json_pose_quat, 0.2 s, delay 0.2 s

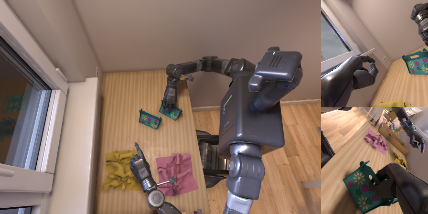R 328 -136 880, 6 5 -100, -13 99 4, 0, tips 19 46 124, 21 62 127, 4 55 126, -12 52 120, -27 83 109. L 440 215 958, 45 -55 -70, -45 54 -71, 0, tips 33 -78 94, 29 -110 122, 5 -40 64, -10 -38 58, -22 -38 55. Base. Camera 329 373 1861, 5 -44 -90, -98 -19 3
{"right": {"position": [0.328, -0.136, 0.880], "rotation": [0.031, -0.065, 0.997, 0.021], "gripper": 0.000, "thumb": [0.019, 0.046, 0.124], "index": [0.021, 0.062, 0.127], "middle": [0.004, 0.055, 0.126], "ring": [-0.012, 0.052, 0.120], "little": [-0.027, 0.083, 0.109]}, "left": {"position": [0.440, 0.215, 0.958], "rotation": [0.129, -0.313, 0.869, -0.362], "gripper": 0.000, "thumb": [0.033, -0.078, 0.094], "index": [0.029, -0.110, 0.122], "middle": [0.005, -0.040, 0.064], "ring": [-0.010, -0.038, 0.058], "little": [-0.022, -0.038, 0.055]}, "base": [0.000, 0.000, 0.000]}

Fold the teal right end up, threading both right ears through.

{"right": {"position": [0.327, -0.136, 0.880], "gripper": 0.004, "thumb": [0.019, 0.043, 0.123], "index": [0.021, 0.066, 0.126], "middle": [0.004, 0.057, 0.125], "ring": [-0.012, 0.057, 0.120], "little": [-0.026, 0.085, 0.109]}}
